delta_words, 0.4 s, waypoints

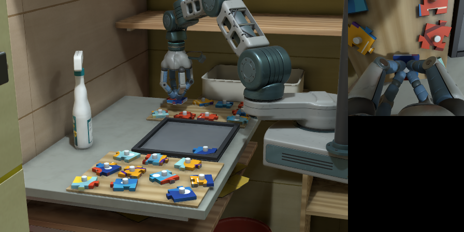R 3 544 1983, 0 100 1, -94 0 -35, 9, tips 0 -14 157, 14 0 157, 0 14 157, -14 0 157. Base. Camera 614, 0 30 95, 100 2 0

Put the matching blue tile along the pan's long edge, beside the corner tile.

R right 40 up 6 near 159 ccw 2 close 9t500508496i488500494m500488494r511500494 B500500500
